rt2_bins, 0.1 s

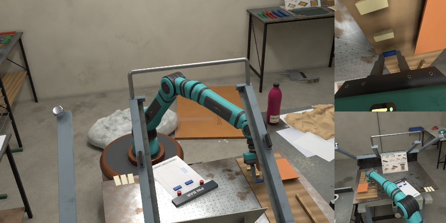R 1052 -110 40, 37 -23 -90, 54 84 0, 35. Base. Camera 1736 -1172 1090, -67 55 -49, 66 75 -6

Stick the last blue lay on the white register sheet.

0 122 125 134 128 128 137 254 128 128 128
